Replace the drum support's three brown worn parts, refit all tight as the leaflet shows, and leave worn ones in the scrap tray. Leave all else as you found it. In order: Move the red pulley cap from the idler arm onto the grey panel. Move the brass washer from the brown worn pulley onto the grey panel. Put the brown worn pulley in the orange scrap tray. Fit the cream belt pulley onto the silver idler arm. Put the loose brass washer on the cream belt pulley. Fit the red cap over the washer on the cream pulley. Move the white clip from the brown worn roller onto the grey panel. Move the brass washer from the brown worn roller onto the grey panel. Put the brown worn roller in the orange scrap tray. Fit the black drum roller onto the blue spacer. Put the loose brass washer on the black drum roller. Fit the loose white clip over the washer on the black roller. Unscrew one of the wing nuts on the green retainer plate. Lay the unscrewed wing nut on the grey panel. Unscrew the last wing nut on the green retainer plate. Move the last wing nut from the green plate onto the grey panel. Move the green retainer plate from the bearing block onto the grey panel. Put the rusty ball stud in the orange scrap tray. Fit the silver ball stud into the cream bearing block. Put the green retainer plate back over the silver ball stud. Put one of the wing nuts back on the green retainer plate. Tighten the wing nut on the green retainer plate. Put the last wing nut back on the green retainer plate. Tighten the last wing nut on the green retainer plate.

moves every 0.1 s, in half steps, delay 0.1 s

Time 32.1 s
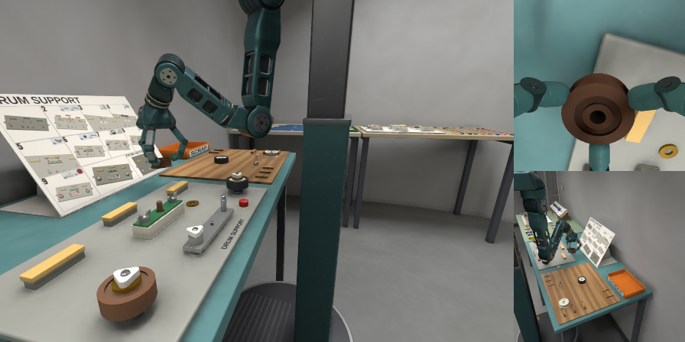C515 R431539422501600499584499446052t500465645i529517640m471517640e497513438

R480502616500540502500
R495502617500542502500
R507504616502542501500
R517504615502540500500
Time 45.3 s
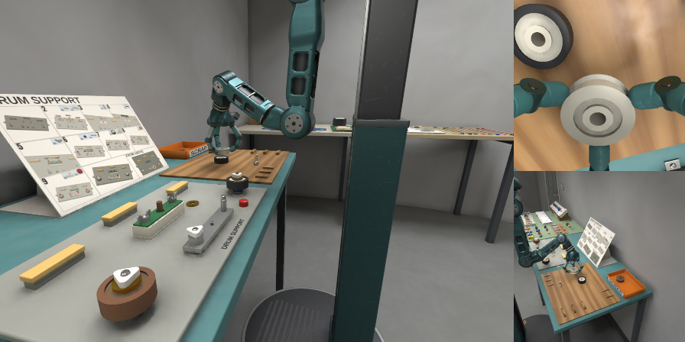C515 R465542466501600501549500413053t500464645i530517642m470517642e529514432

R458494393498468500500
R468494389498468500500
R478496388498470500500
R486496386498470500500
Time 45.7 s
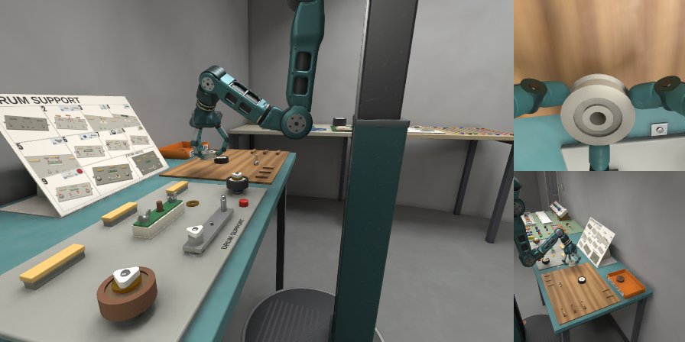C515 R457541444500600501567500426053t500464645i530517642m470517642e527514431

R494496386498470500500
R504496386498470500500
R512494385498470500500
R521494387498468499500
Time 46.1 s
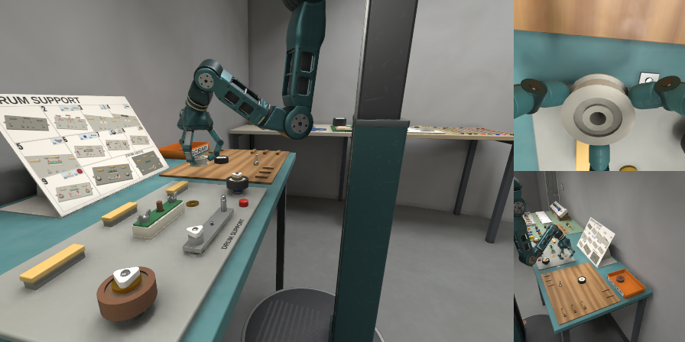C515 R457540421500600501581501441053t500464645i530517642m470517642e526514429

R530494389498468499500
R539496393498470499500
R548496395498470500500
R553496398498470500500
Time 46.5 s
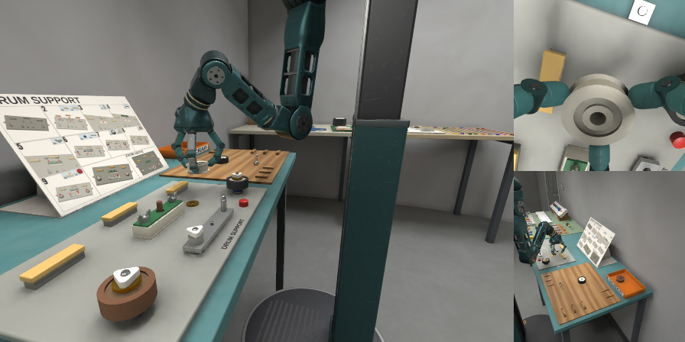C515 R464539398500600501592500460053t500464645i530517642m470517642e525513426

R557494401498468499500
R560494402498470499500
R559496407498472499500
R550496419498474499500
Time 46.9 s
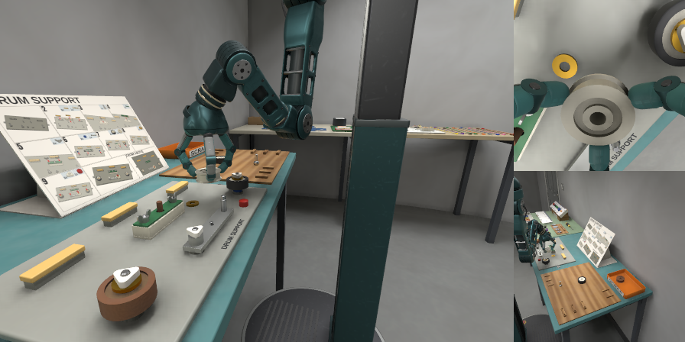C515 R476538378500600501598501481053t500464645i530517642m470517642e525513422

R538496439500480498500
R523498461500488498500
R510500483
hold
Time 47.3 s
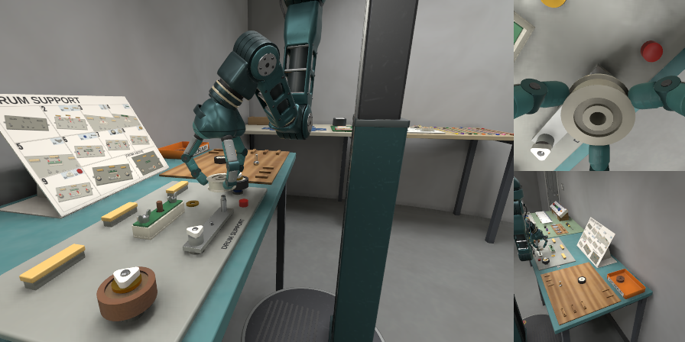C515 R483538367500600501600500493053t500464645i530517642m470517642e525512418

hold
hold
hold
R500510500500500502500
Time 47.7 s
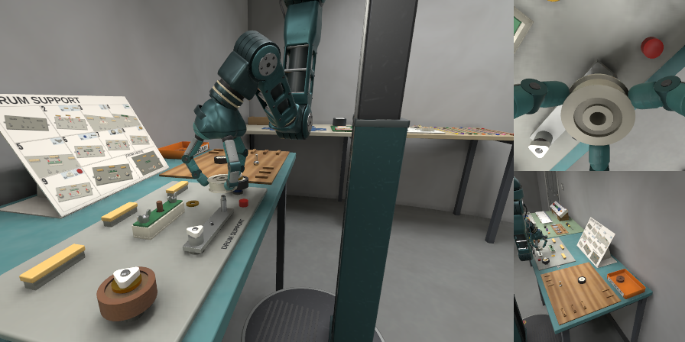C515 R483538367500600500600500493053t500464645i530517642m470517642e525512418

R500520500
R502528501500500502500
R500528500
R500528500
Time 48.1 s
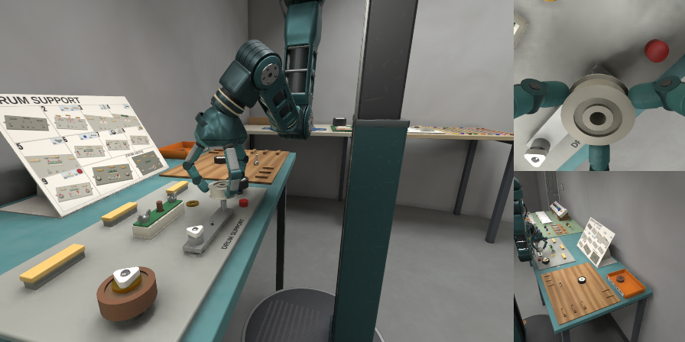C515 R483543367499600501600501493053t500464645i530517642m470517642e526513420

R500526500
R500526500
R500526500
R500522500
